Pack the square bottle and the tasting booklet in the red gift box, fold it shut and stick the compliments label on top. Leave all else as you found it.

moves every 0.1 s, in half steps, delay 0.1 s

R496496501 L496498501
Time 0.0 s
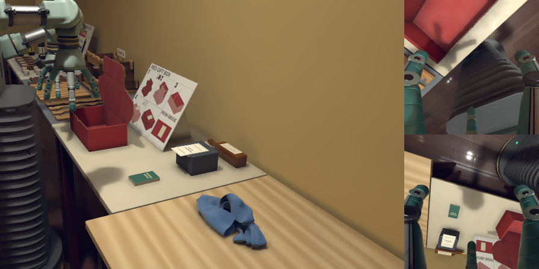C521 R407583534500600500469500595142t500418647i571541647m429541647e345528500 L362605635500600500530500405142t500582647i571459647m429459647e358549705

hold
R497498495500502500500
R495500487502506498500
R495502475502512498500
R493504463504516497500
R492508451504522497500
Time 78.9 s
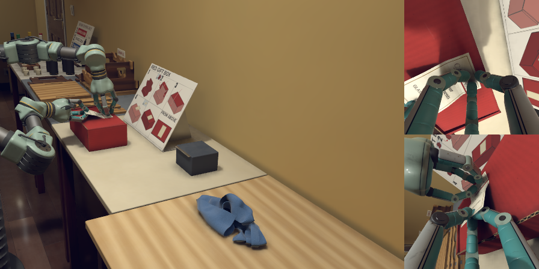C521 R386627636564524573477597488000t500493646i505506645m492506644e376630531 L407630647516598508575483564011t500514647i511494646m488494646e328572654

Rt500497499i503501499m498501499
Rt500493499i506502500m496502500 Li504496503
Rt500492500i508502502m496501502 Lm499498502
Rt500494501i510503503
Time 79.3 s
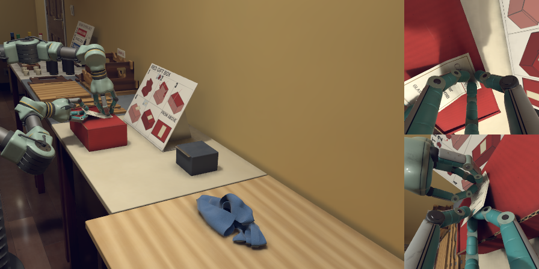C521 R386627636564524573477597488009t500486645i507507643m489508644e376630531 L407630647516598508575483564011t500514647i511494646m488493646e328572654

R495498497i511503504m497500502 Li505496503
R487498496i510503503m498500501 Li505496503
R472496491i509503503m498500501 Li505496503
R455494480i507503502 Lm499497501
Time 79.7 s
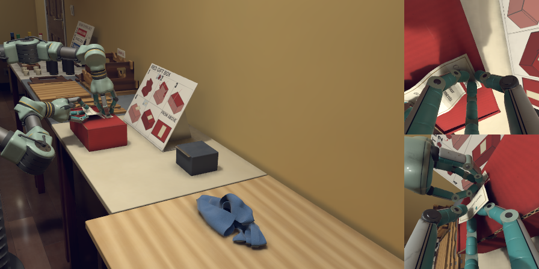C521 R385627636564524573477597488018t500483646i516509647m486508646e376631531 L407630647516598508575483564011t500514647i511493646m488494647e328572654

R465488458t500494500i511506501m494503500 Li506496503
R496480427i508505500m495503500 Lm498497501
R533474402t500492500i503503499m493504500 L496496499
R558468384t500487500i506505499m488507500 L496478499i507496503
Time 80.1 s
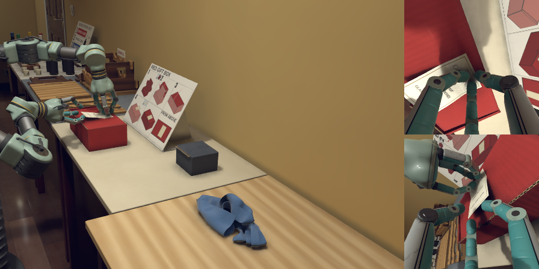C521 R383625627564524573477597488034t500477646i526514647m481511646e376632525 L407630647516598508575483564011t500514647i511493646m488493647e328572654

R567466378t500480500i512508499m482511500 L482468489
R569464376t500476500i519511499m478513500 L452468473
R567464374t500481500i515509500m483510500 L436482464i499501499m501501499
R567464374 L441500469i496503498m501502499
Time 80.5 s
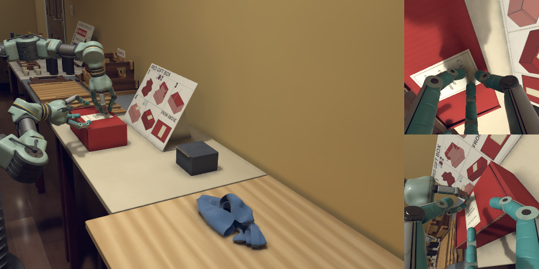C521 R394621609564524573477597488080t500451647i541524647m459524647e380622502 L403626644516598508575483563017t500514647i517490649m487491647e325568658

R567464376t500496500 L462514481
R571464376i502501500 L482524491i497502499
R571464376 L491526498
R571464376 L496518499
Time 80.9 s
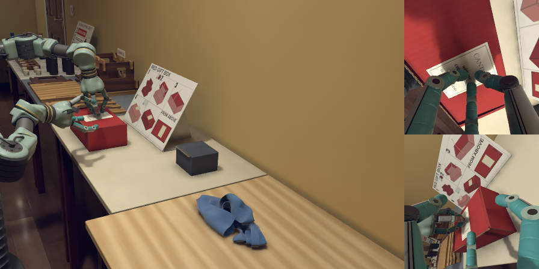C521 R405616590564524573477597488088t500448647i545526647m455526646e376608478 L399629641516598508575483564013t500514647i513492647m487493647e323570662

R556468395 L496502501
R537478431 L496484501e501502496
R518486466 L485474495
L466472482
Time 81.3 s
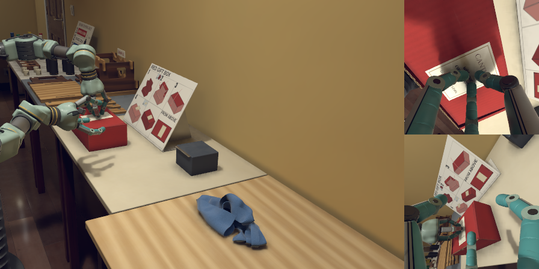C521 R412612577564524573477597488088t500448647i545526647m455526646e370598464 L398629641516598508575483564013t500514647i512493647m487493647e323570662

R500496498 L450480473
L447494472
L457508478
L473518487
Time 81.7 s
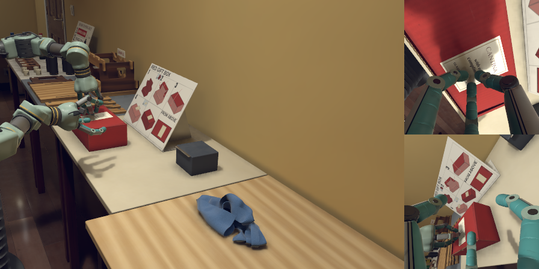C521 R413612577564524573477597488088t500448647i545526647m455526646e370598464 L392627637516598508575482563013t500514647i512493647m487493647e320569666

L486524493
L493522497
L496502501t500508500i507496500m493496500
L496474501t500516500i514492500m487492500
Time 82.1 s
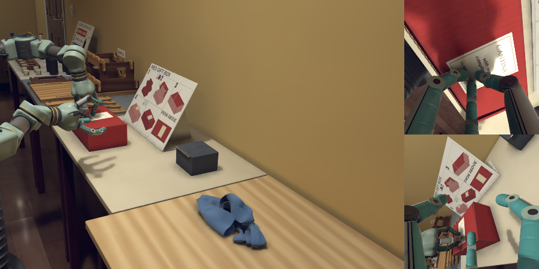C521 R413612577564524573477597488088t500448647i545526647m455526646e370598464 L390631636516598508575483563015t500516647i513493646m486492646e320571667

L489442506i515491500
L475414517i509495500
L452404536
L426412560
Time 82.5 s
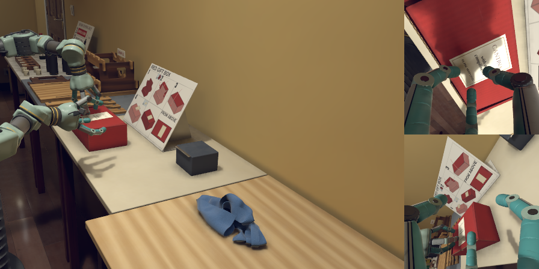C521 R413612577564524573477597488088t500448647i545526647m455526646e370598464 L388621638516598508575483563044t500530647i526485646m475485647e317564669

L405424576m499500500
L391434587
L388438590
L386440590
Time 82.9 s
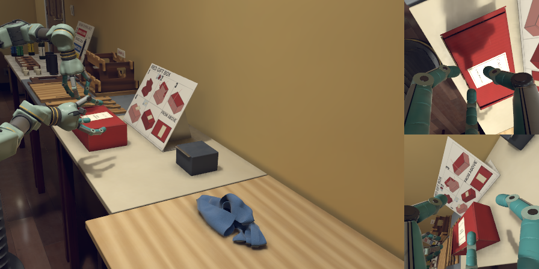C521 R413612577564524573477597488088t500448647i545526647m455526646e370598464 L374610650516598508575482564044t500530647i526485646m474485647e304557682

L403450575
L433466550
L464482526
hold
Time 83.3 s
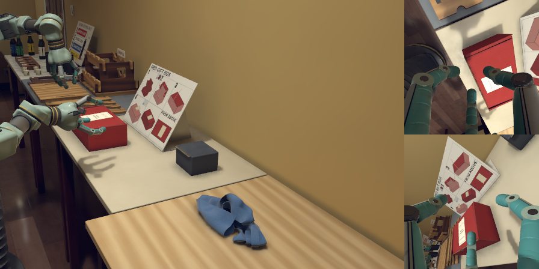C521 R412612577564524573478597488088t500448647i545526647m455526646e370598464 L362604659516598508575482563044t500530647i526485646m474485647e291554689

hold
hold
hold
hold
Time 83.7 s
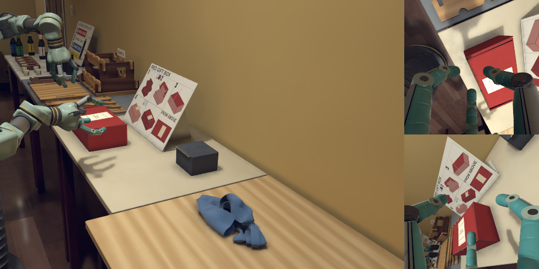C521 R413612577564524573477597488088t500448647i545526647m455526646e370598464 L361604659516598508575483564044t500530647i526485646m474485647e291554690

hold
R496496501
hold
hold
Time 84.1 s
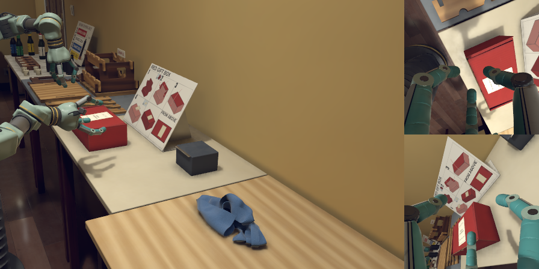C521 R413612577564524573477597488088t500448647i545526647m455526646e370598464 L361604660516598508575483564044t500530647i526485646m474485647e291553690

hold
hold
hold
hold
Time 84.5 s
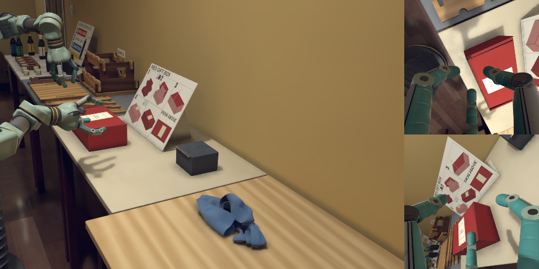C521 R413612577564524573477597488088t500448647i545526647m455526646e370598464 L361604660516598508575483564044t500530647i526485646m474485647e291553690

done
